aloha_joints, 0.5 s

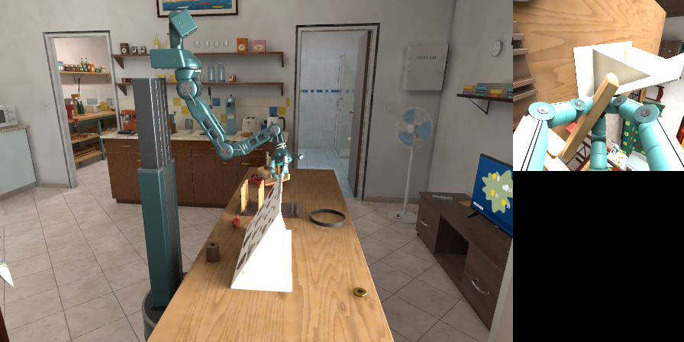R joints 1 24 96 -16 -100 108, 523 -149 202, -4 -78 -62, -53 -51 68, 11, tips 0 -16 151, 11 6 152, -11 7 152. Torso joints 798. Base. Camera 530 -1554 635, -8 96 -28, 100 8 0
[0.010, 0.414, 1.674, -0.276, -1.747, 1.886, 0.07, 0.000, -0.016, 0.151, 0.011, 0.006, 0.152, -0.011, 0.007, 0.152, 0.798, 0.000, 0.000, 0.000]

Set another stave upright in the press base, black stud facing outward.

[-0.221, 0.315, 1.619, -0.743, -1.808, 1.201, 0.23, 0.000, 0.016, 0.130, -0.028, -0.016, 0.115, 0.025, -0.014, 0.118, 0.798, 0.000, 0.000, 0.000]
